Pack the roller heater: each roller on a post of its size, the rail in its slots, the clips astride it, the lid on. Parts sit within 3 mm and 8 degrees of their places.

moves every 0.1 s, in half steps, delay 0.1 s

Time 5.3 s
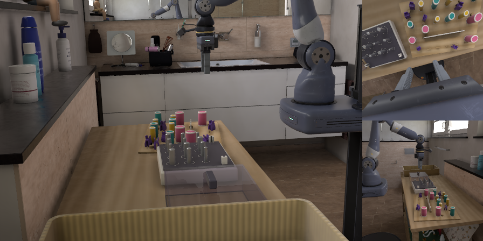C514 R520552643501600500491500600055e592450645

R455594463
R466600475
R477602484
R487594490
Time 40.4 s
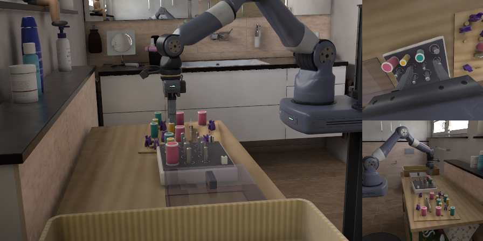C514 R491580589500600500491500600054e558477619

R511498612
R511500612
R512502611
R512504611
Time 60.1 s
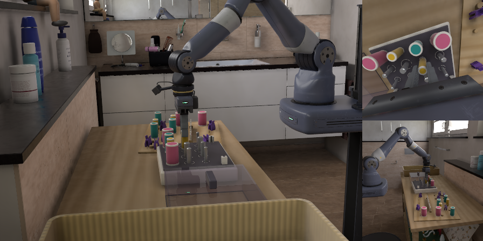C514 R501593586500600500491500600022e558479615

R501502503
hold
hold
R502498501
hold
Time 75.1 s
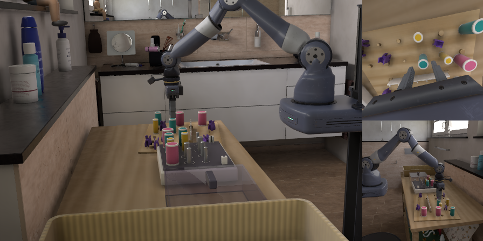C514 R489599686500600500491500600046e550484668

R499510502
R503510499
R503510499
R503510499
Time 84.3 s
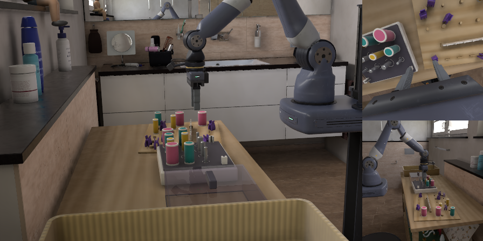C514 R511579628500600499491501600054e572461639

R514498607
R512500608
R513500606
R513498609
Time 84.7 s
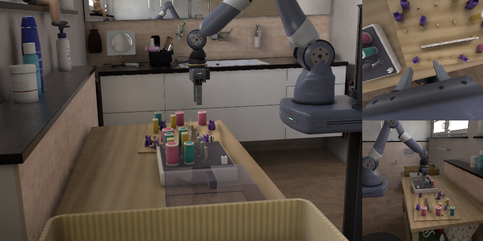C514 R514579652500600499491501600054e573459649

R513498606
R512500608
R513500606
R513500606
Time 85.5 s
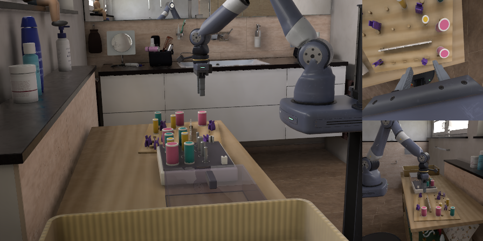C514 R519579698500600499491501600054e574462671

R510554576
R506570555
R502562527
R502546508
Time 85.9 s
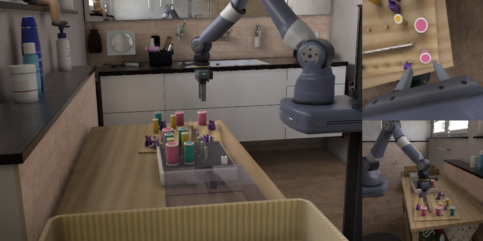C514 R521590715500600499491501600054e570471682

R502528501
R500516500
R501510498
R501510498
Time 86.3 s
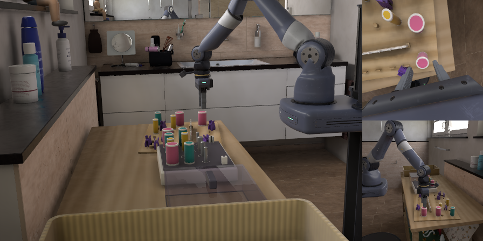C514 R521597717500600500491500600054e567475685

hold
hold
hold
hold
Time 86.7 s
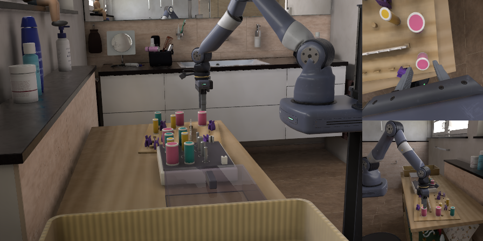C514 R521599717500600500491500600054e566475685

hold
R501500498
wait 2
R501498498
hold
R501500498
R500504500
R500508500
R500510500
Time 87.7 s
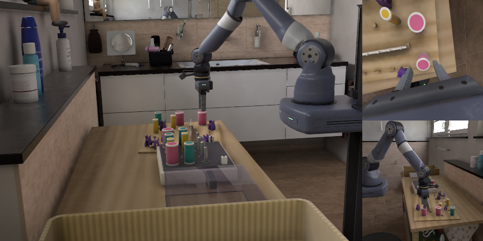C514 R521600716500600500491500600054e566476685

R500510500
R500510500
R500510500
R500510500
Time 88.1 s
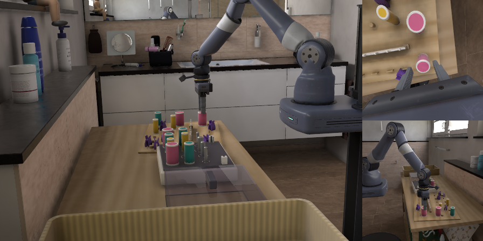C514 R521602716500600500491500600054e565477686

R501510498
R501512498
R503512499
R502510501
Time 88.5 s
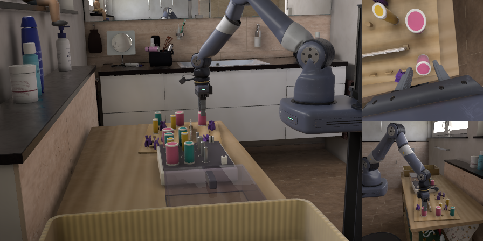C514 R520605716500600500491500600054e564479687

R502506501
hold
hold
R501498498500500500478
hold
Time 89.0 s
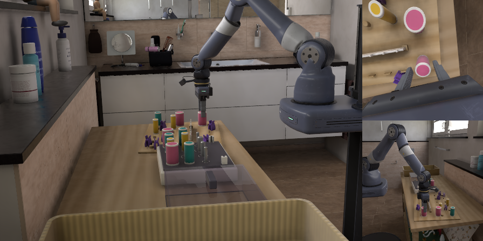C514 R520606717500600500491500600054e563480687

hold
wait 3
R500500500500500500494
hold
hold
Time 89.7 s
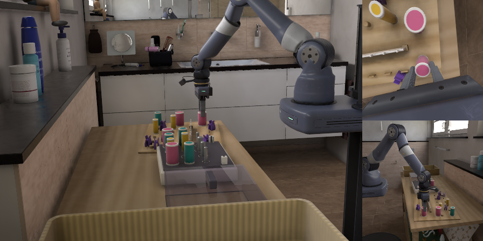C514 R520606717500600500491500600037e563480687

R503500499
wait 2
R501496498
R501478498
R499456497
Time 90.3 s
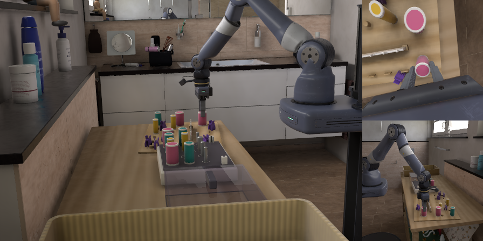C514 R520606716500600500491500600037e563480687

R499430486
R499414471
R496412449
R493424428
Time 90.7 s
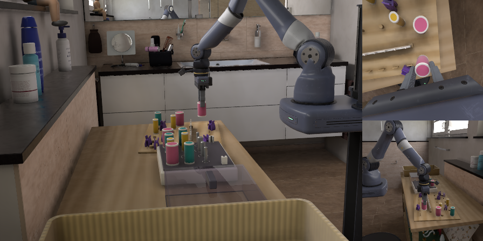C514 R520592713500600500491500600037e569471682

R490438409
R489456402
R487468394
R487480394
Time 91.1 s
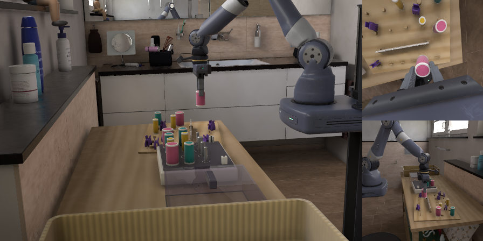C514 R518579695500600500491500600037e574462669

R487488391
R487494391
R487498391
R487498391
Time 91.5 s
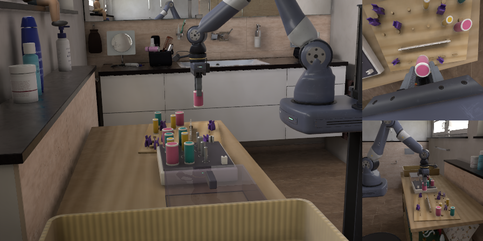C514 R515576672500600500491500600037e575459657

R487498394
R487500391
R487500391
R487498394
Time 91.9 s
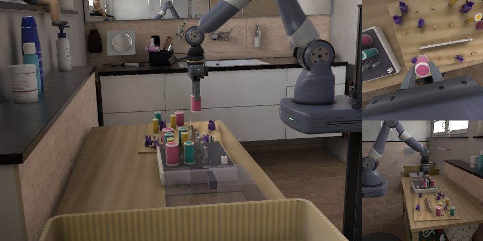C514 R512576648500600500491500600037e574459647

R487498394
R487500391
R487500391
R487498394
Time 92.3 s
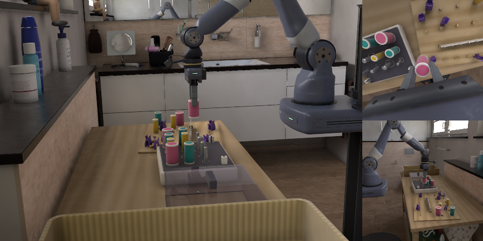C514 R509576624500600500491500600037e571461636

R487498394
R487500391
R487502391
R487502391
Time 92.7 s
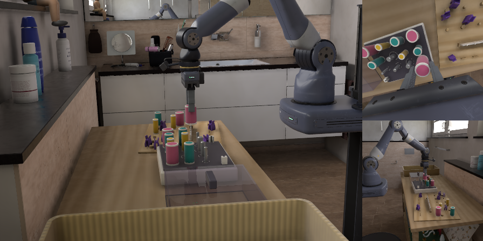C514 R506576600500600500491500600037e568465625

R487502398
R490504409
R492506432
R496506457
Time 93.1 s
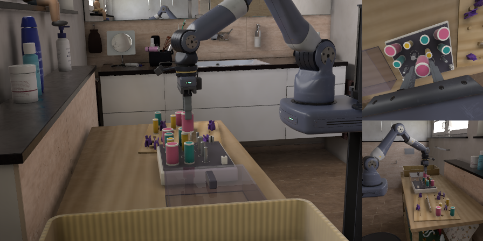C514 R503577578500600500491500600037e565473614

R498506480
R499510495
R502512501
R502512504
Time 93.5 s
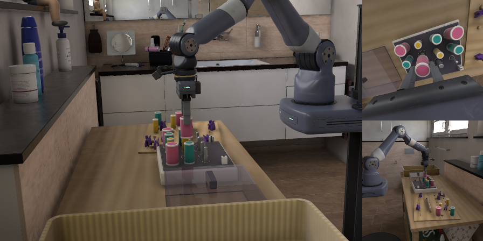C514 R502579571500600500491500600037e564476610

hold
R501500503
hold
hold
hold
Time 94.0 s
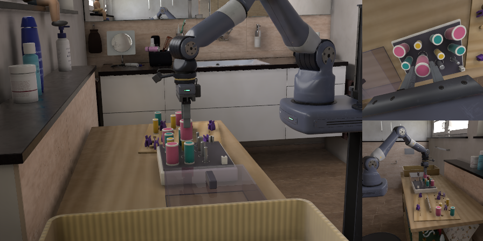C514 R502581571500600500491500600037e563477610

hold
R502496504
hold
R502498504
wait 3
R501506503
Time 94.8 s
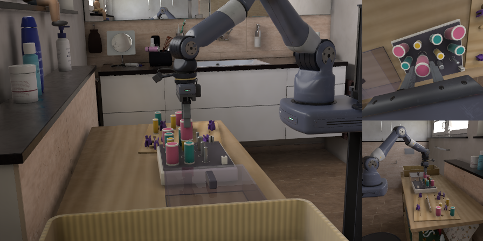C514 R502581572500600500491500600037e563476610

R503516502
R503528502
R502534501
R501540503
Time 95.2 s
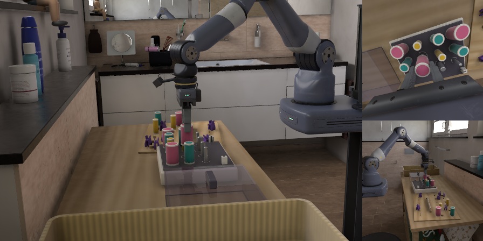C514 R502585572500600500491500600037e562478609

R501540503
R502532504
R503522502
hold
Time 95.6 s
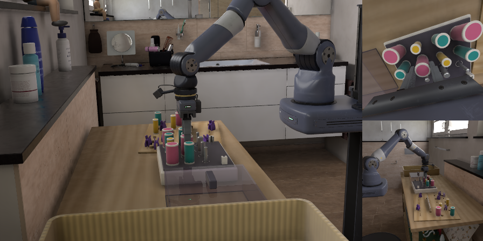C514 R502593572500600500491500600037e559482608

R502502504
hold
hold
R502498504500500500510
R502498504500500500509
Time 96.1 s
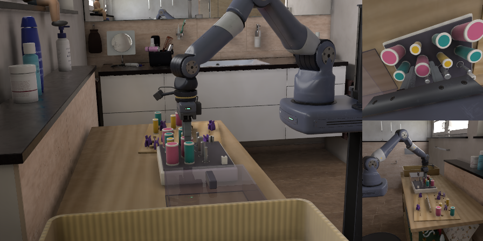C514 R502594572500600500491500600037e559483607

hold
hold
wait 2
R502478501
R501456503
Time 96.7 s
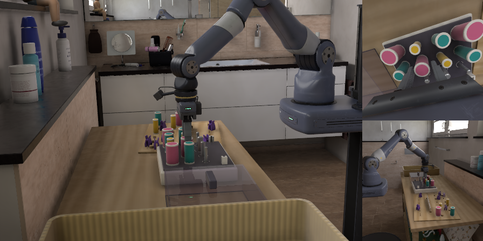C514 R503594572500600500491500600046e559483608

R498432511
R495422527500500500493
R486434557
R479456584
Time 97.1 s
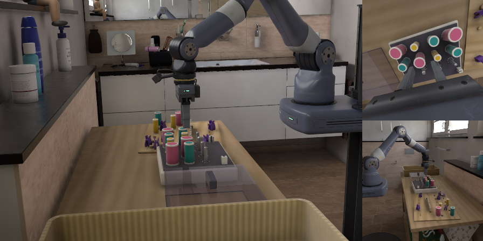C514 R501580576500600500491500600040e563476611

R475472599
R474482604
R473488605
R474492604
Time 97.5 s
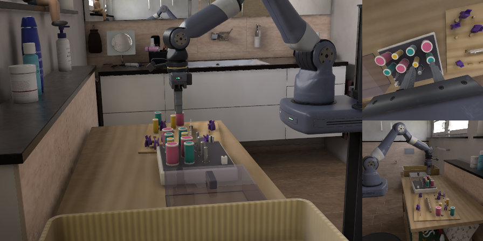C514 R496575596500600499491501600039e563471622

R475494606
R475498602
R473498605
R472498603
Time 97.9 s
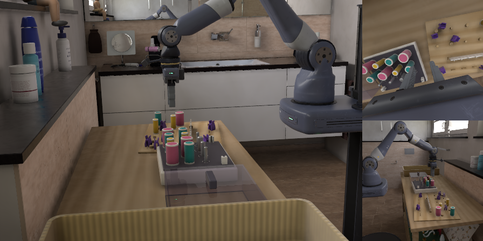C514 R490574619500600499491501600039e561470633

R472498603
R474500604
R475500602
R474502604
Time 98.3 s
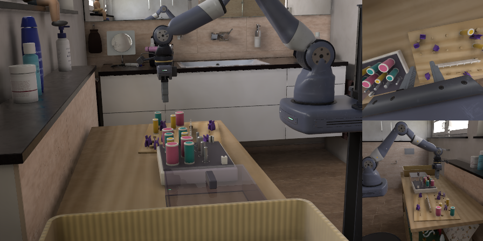C514 R483574641500600499491501600039e557472643

R472506603
R472510603
R475516599
R475524599
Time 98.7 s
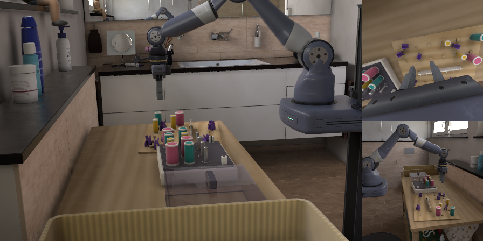C514 R477576664500600499491501600039e553477654

R477538591
R479550588
R483560570
R488566547
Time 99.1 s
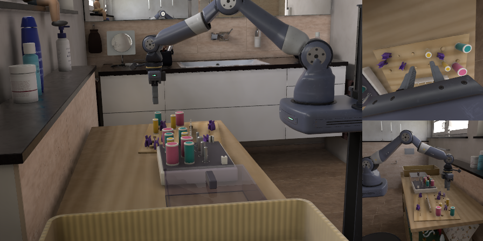C514 R472585683500600499491501600039e547487664

R494556525
R498536511
R502522501
R503516499
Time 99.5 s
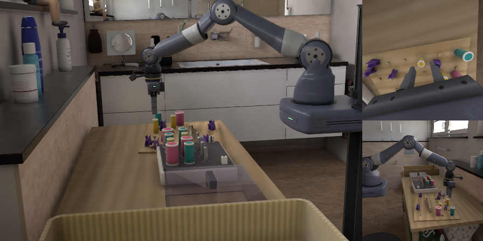C514 R470596688500600499491501600039e543496668

R503510499
R501510498
R501506498
hold
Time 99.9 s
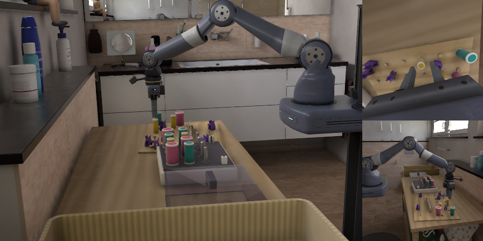C514 R470599688500600500491500600039e542498669

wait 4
R501498498
hold
hold
R503500499
hold
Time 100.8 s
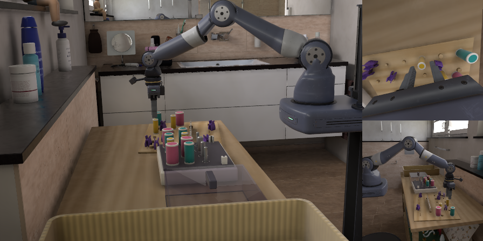C514 R470599688500600500491500600039e542498668

R503500499
R504504498
R506508494
R506508494
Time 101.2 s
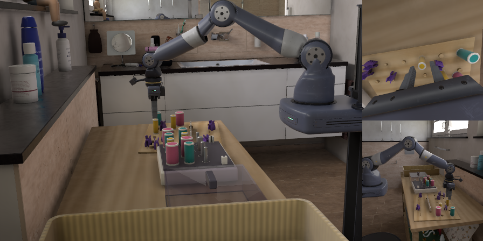C514 R471600687500600500491500600039e542498668

R504508498
R503510499
R503510499
R501508498
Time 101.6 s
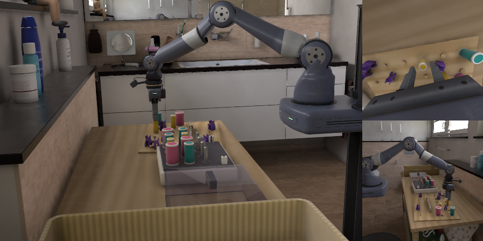C514 R471602687500600500491500600039e541499668

R500510500
R502510501
R502510501
R503510499
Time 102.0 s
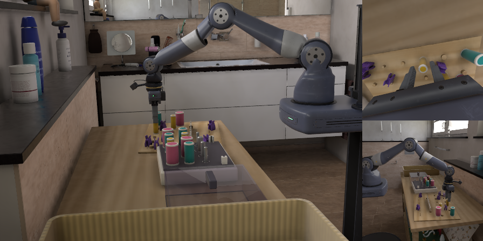C514 R471605687500600500491500600039e541500668

hold
R502502501
R502500501500500500478
hold
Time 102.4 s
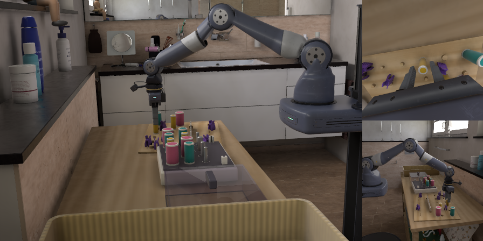C514 R471606687500600500491500600039e540501668

hold
hold
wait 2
R501478498502500501494
R502454497
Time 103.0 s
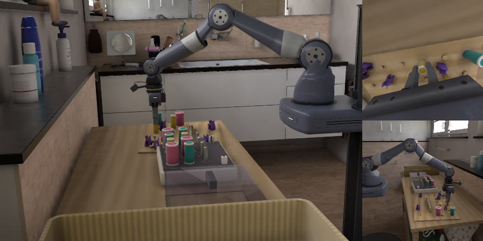C514 R471606687500600500491500600022e540501668

R507428488
R515414476
R523412455
R533422438
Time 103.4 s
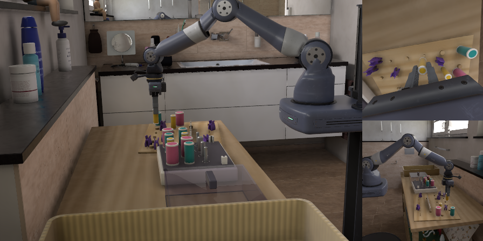C514 R472592684499600500491499600022e544492666

R541438422
R544454412
R545470408
R548480405
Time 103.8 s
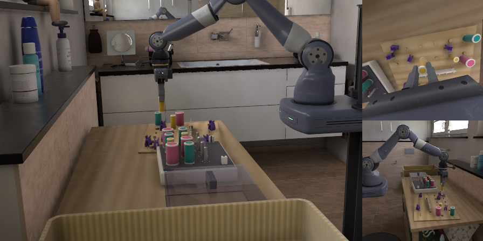C514 R480579668499600501491499600022e553477657

R548488405
R550492402498500499500
R549498401
R549500401
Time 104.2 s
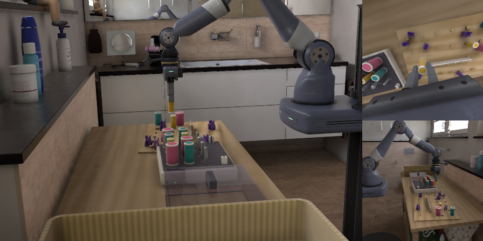C514 R490576647500600501491499600022e560469647

R550500402
R548498405
R548500405
R546502406
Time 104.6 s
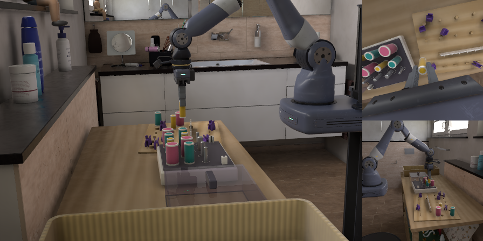C514 R501576625500600501491499600022e566465637

R545504410
R540504423
R530506443
R518506467
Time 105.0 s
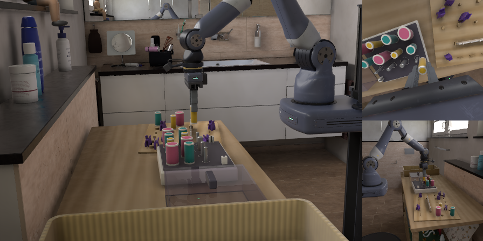C514 R510577606500600501491499600022e571463628

R508508486
R503510495
R502512501
R501512503
